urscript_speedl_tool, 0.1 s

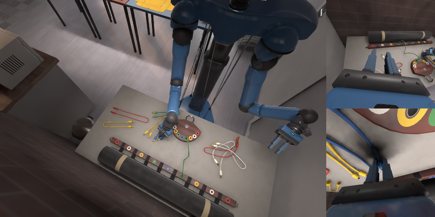R -27 1063 277, -31 91 -29, 69 0 -72, 15. L 552 774 136, -65 42 -64, -70 0 71, 27. Base. Camera 1080, -1 90 43, 100 1 0

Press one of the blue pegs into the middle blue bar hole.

speedl(in_tool([0.000, 0.000, 0.000, 0.00, 0.00, 0.00]), a=5) # right
rq_move(255) # right
speedl(in_tool([0.000, 0.000, 0.000, 0.00, 0.00, 0.00]), a=5) # left
rq_move(183) # left
set_base([0.000, 0.000, 0.00])
